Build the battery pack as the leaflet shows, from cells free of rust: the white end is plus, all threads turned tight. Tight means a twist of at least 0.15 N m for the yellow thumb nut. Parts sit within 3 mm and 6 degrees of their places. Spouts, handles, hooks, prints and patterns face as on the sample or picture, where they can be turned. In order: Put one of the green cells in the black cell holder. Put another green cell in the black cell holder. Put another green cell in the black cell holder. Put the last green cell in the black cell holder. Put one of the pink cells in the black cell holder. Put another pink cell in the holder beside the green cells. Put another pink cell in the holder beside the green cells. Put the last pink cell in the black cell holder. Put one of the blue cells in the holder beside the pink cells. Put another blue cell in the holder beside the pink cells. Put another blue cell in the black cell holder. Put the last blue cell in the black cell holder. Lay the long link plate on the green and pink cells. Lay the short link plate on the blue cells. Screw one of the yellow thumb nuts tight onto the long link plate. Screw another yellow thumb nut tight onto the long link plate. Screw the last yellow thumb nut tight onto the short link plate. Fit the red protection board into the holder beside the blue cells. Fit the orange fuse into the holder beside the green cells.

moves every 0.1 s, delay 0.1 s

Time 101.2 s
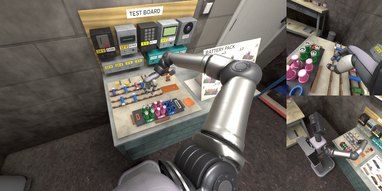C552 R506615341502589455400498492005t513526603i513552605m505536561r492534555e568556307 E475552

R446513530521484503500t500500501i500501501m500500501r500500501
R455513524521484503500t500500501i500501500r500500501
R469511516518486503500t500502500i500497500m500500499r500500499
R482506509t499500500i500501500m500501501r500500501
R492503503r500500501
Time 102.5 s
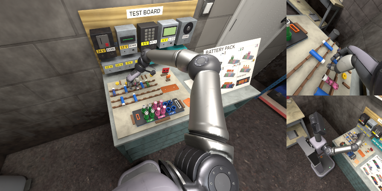C552 R485622355504599487406499467005t512527604i513552605m505537563r492534556e548557316 E475552

hold
hold
hold
R499516498
R500530497501500499500
R501530494
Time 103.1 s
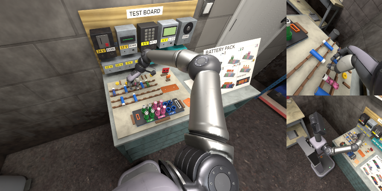C552 R485623355504599487406499467005t512527604i513552605m505537563r492534556e548557316 E475552

R503520491
R503508490
R502502490
R498500492
R493499492t500496500i499504500
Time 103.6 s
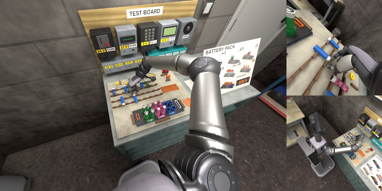C552 R486630352505599487406500467005t512527604i513552605m505537563r492534556e549559316 E475552

R495499488
R499500484
R502503485
R503505489
hold
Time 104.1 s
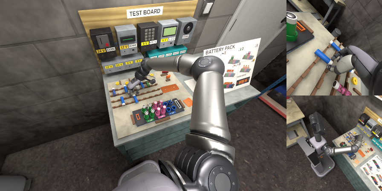C552 R485631348505599487406500467011t512523604i513556605m505537563r492534556e551558315 E475552

hold
hold
R499500498t500504500i500497500
Ri500496500
Rt500504500
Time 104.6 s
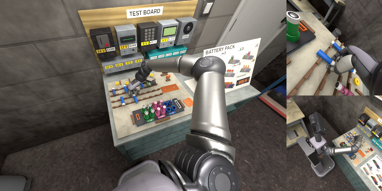C552 R486632347505599487406500467009t512524604i513554605m505537563r492534556e552558315 E475552

Rt500499500
Rt501503499i501497499m500499499r500500499
Rt501504499i501496499m500500497r500500497
R500499499501500500500t501505499m500500497
R500494498508500503500m500500497r500500498
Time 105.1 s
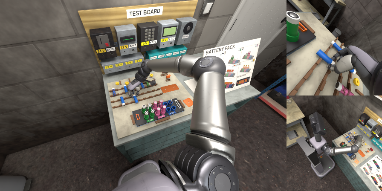C552 R486632347505599487406500467007t513525604i513552605m505537561r492534554e552558315 E475552

R500489499515500505500t500504499m500500497r500500498e522492490
R497489508519500507500i500496499
R494491517521500507500m500500498r500501498
R494495515521500507500
R497497507521500507500
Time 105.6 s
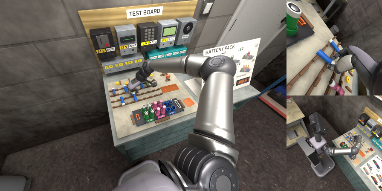C552 R484629351497600510406501467006t513526604i513553605m506537557r492535550e557556313 E475552

R500497497518500507500
R502495491514500506500
R503490487507500503500
R504485485500500500500
R506484481494500498500
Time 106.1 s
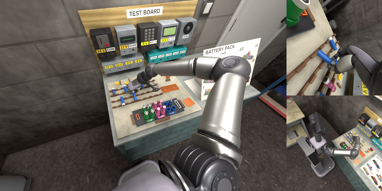C552 R485627350491596526405500467006t512526604i513553605m506537557r492535550e563554309 E475552

R507484478491500497500
R508488476491500497500
R508489476491500496500
R506477479
R504463484496500498500
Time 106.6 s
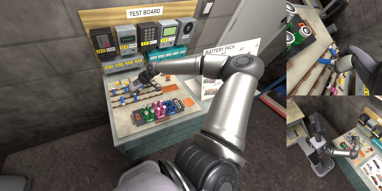C552 R488622342495599516406500467006t512526604i513553605m506537557r492535550e567551306 E475552

R502464490
R501475494
hold
hold
hold
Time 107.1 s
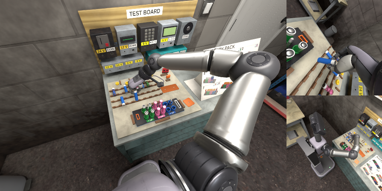C552 R489612339496599514405500467006t512526604i513553605m506537557r492535550e569547302 E475552

hold
hold
hold
R499500500
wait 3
R505487497503496502500
R514476495506492504500
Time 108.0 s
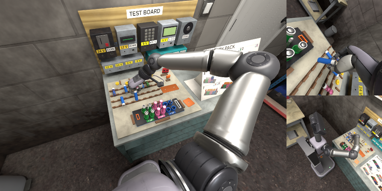C552 R489612339496599514406500467006t512526604i513553605m506537557r492535550e569547302 E475552

R530465492509488506500
R546462489510487506500e550530469
R559466487510486507500e557556466
R566475485510486506500e554580466
R570488484510486506500e544595466
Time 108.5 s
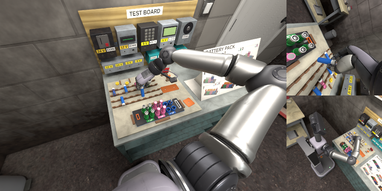C552 R500601337486596523411498455006t512526604i513553605m506537557r492535550e583554294 E475552

R572503485511487506500e531594463
R566522487510487506500e522582458
R558539489510487506500e513568458
R542545491510487505500
R526543494510488505500
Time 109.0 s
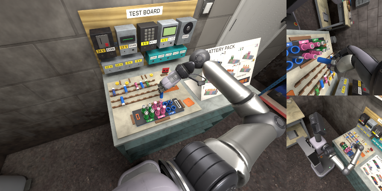C552 R525603332472591532421497439006t512526604i513553605m506537557r492535550e595587280 E475552

R512530496507491503500
R504517498
hold
R500502499501499500500
hold
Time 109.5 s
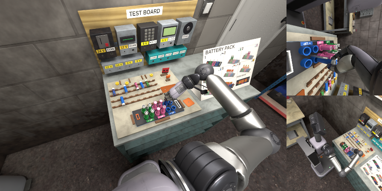C552 R531614330464586536428500430006t512526604i513553605m506537557r492535550e596597272 E475552

hold
hold
R499501500503500503500
R500503500505500505500
R500504500505500505500
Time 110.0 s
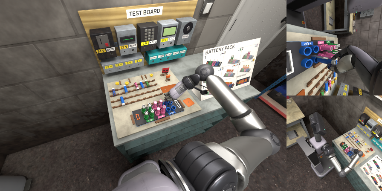C552 R531614330464586537429500430006t512526604i513553605m506537557r492535550e596597272 E475552

R500506499
R499513499
R499520500
R499518500
hold
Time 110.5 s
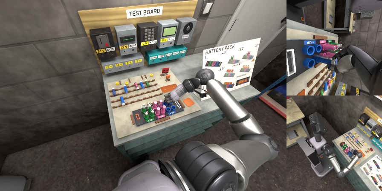C552 R531618330460582541429500430006t512526604i513553605m506537557r492535550e596601269 E475552

hold
hold
hold
hold
Rt500502500i500498500
R499500500t501500500i500499500
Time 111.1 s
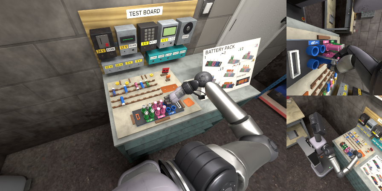C552 R531621330460582541429500430006t512526604i513553605m506537557r492535550e596601268 E475552

Rt500498500i500501500
Ri500502500
hold
hold
Rm500500502r500499502
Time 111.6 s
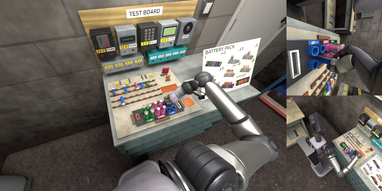C552 R531621330460582541429500430009t512524604i513555606m506537557r492535551e596601268 E475552

R499499499t500499500i500501500r500499503
R499491499r500499504
R499479499m500500502
R492474510498502499500t500501500i500497499m500500504r500500502
R479479527495506497500t501505499i501494498m500500502r500500499
R467489544492509495500t500501500i500499500m500500502r500500501
R460498556490512493500t500503500i500497500m499500500r500500499
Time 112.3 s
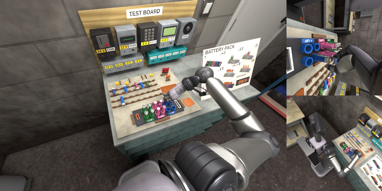C552 R530615333461583540427499431008t513525604i513553605m506537561r492534555e596597272 E475552

R458503561489514493500t500502500i500498500m500500498r500501498
R458506563489515492500t500503499i500496499m500500497r500500497
R457508563490515492500t500499500i500501500m500500502r500500502
R455510564490515492500t500502500i500498500m500500501r500500501
R453511564490514493500t500499501i500502501m500500502r500500502
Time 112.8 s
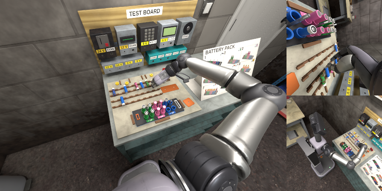C552 R516615354476592532417497444003t513528603i513550604m505537560r492534553e584564296 E475552

R452512563490514493500t500503500i500498500m500500499r500500499
R455513557490514493500t500499501i500502501m500500501r500500501
R461513547489514493500
R471510532491511495500
R483507518494508497500t500499500r500500501
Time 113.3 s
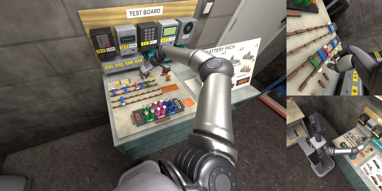C552 R500620377490597521408499461004t513527605i513551606m505537562r492534555e554559315 E475552

R492503507
hold
hold
R499499499
hold
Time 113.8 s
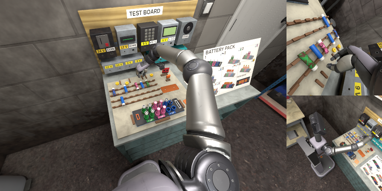C552 R496622382494599516405500468005t513526605i513552606m505537562r492534556e545563318 E475552

R499507499
R499522498501499500500
R500529496
R502523492
R503512490
R503503490
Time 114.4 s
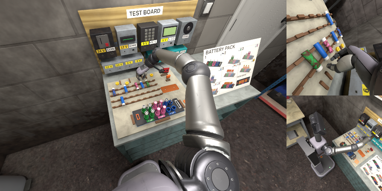C552 R496629381494598517406500467005t513526605i513552606m505537562r492534556e545565318 E475552

R500500491
R495500492
R494500490t500497500i499504500
R497499485
R501501484t500497500
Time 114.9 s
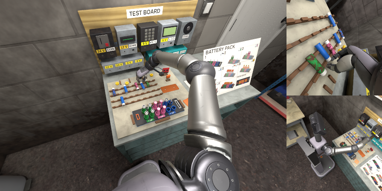C552 R496630378494598517406500467006t513526605i513553606m505537562r492534556e548564317 E475552

R502504486
R502506491
hold
hold
Rt502500500
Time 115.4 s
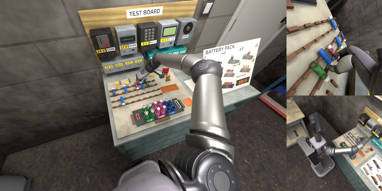C552 R496631374494598517406500467010t511523604i512555606m505537562r492534556e552562316 E475552

Rt502506500i501494500
hold
Ri501493500
Rt502502499i500497499
Rt502506498i501493497m500500499r500500499
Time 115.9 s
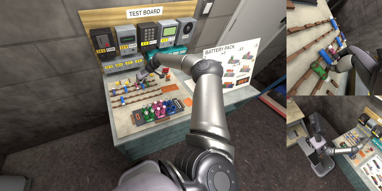C552 R496631374494598518406500467006t511525605i513551606m505537562r492534556e552562316 E475552

Ri501494498m500500497r500500497
R500500500503500501500
R500495499511500504500m500500497r500500498
R498492504517500506500m500500497r500500498
R495492514520500507500
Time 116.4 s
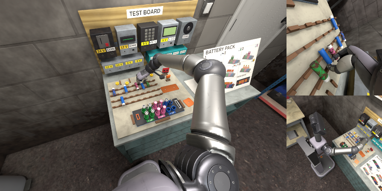C552 R496631374492597522406500467006t512525604i513550606m505537559r492534553e554561315 E475552

R494494517521500507500r500501498
R495496511521500507500t500505499
R498497501520500507500
R502497494517500506500
R503494490509500504500
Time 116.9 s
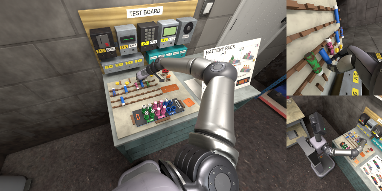C552 R495629379484587547406500467006t512525604i513550606m506537557r492535550e561561312 E475552

R503490489499500500500
R503486488490500497500
R503485487485500494500
R504485486482500493500
R505487485482500493500t501502500
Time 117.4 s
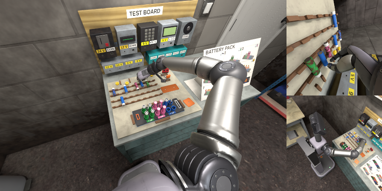C552 R496625375485589543406500467000t512529603i514545604m506537557r492535550e565559310 E475552

R505491484481500493500t501500501i500500501m500500506r500499505
R505493483482500493500t501501501i500499501
R505486484484500494500t500502501i500498501
R504468486t500504501i500497500
R503462489t500505500
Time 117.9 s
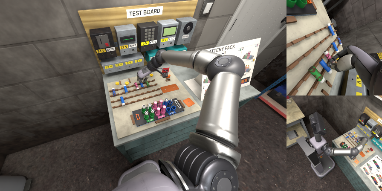C552 R499621368493597522406500467000t513531605i514545606m506537563r492534555e560554311 E475552

R501470493t500505500
Rt500506498i501493498m500500499r500500499
R500494498i501494498m500500497r500500498
Rr500500498
Rm500500497r500500498
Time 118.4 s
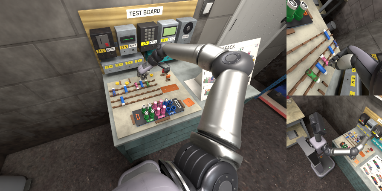C552 R499613366494598519406500467000t512534605i514543605m506537561r492534554e561550308 E475552

Ri501495498m500500498r500500498
R499493499m500500498
R499482499
R499470499r500501499
R499462499t501504498
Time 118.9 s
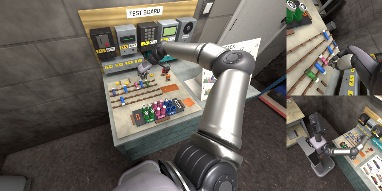C552 R499610366494598519406500467000t512534605i514543605m506537558r492534552e561549308 E475552

R499463499i501496498
R500474499i501496499
hold
Rt500504499
hold
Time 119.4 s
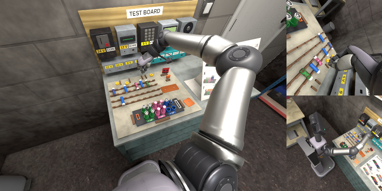C552 R499600366494598519406500467000t513534604i515543605m506537558r492535551e561546306 E475552

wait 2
R497499499500500501500
R492497500501501504500
R483494501502503508500i500497499
R473490503504505514500e501500499
R464486505505509519500t500504499e500498499
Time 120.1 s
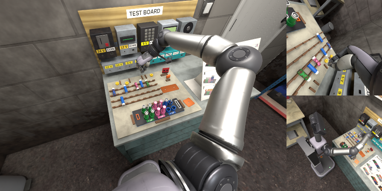C552 R497599367491598519405498468000t512533604i515542605m506537558r492535551e561546306 E475552

R458481508505512524500e501498498
R455477511505517527500i501497499e502500499
R456474515504522529500t501504498e502501499
R460473518503528529500e503501499
R468475522501533527500i500498499e503500499
